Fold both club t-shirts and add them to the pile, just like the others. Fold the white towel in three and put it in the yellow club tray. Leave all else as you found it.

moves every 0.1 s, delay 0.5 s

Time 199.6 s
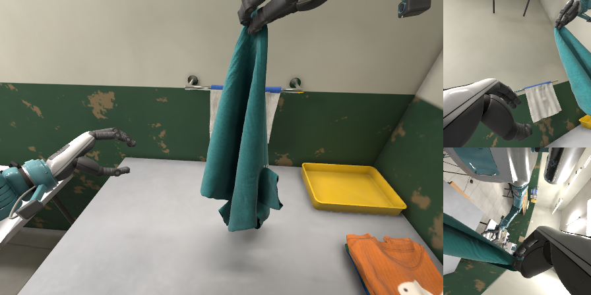C535 R514505335444556561426500432000t509544621i517552624m503557625e596496270 L445570339570556545490569429047t515484624i521423626m504422625e368559242 E506536

L499510497492498488500t500499500i500501500m500501500
L500510496492499488500
L501510496492499488500
L501510497492498488500
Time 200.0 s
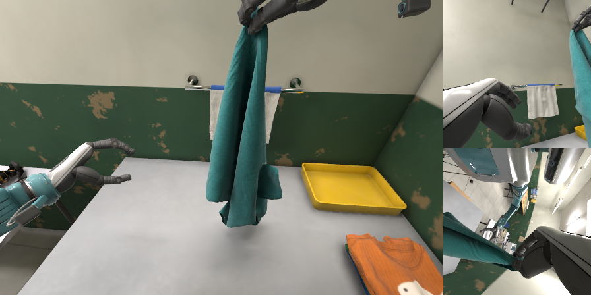C535 R514505335444556561426500432000t509544621i517552624m503557625e596496270 L445574337578547540503561421046t515484624i521423626m504423625e369566239 E506536

L501510497491498488500
L502509497492499488500
L502509497492499488500
L503508497492499488500
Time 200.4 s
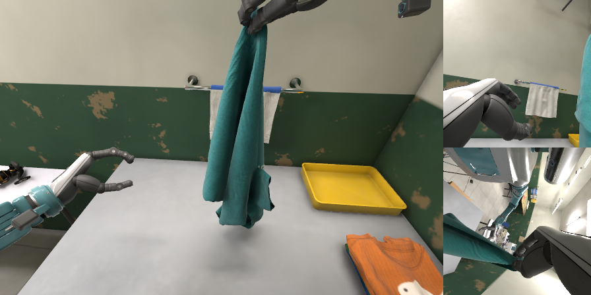C535 R514505335444556561426500432000t509544621i517552624m503557625e596496270 L444578335585537537516549414045t515483624i521423626m504424625e371572235 E506536

L504509497492498488500t500498500i500502500m500501500
L504508497492498488500t500499500i500501500
L505507497492499488500
L505507497492499489500
